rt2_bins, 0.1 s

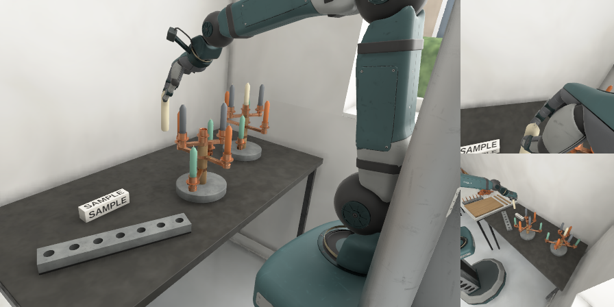R 600 108 1136, 19 43 -88, 91 -41 0, 8, tips 15 30 124, 16 61 125, 6 45 63. Base. Camera -144 509 1342, 69 -60 -40, -63 -77 7

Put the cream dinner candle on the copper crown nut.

0 135 111 127 126 128 120 255 128 128 128 128 128 128 128 128 128 128 128 128
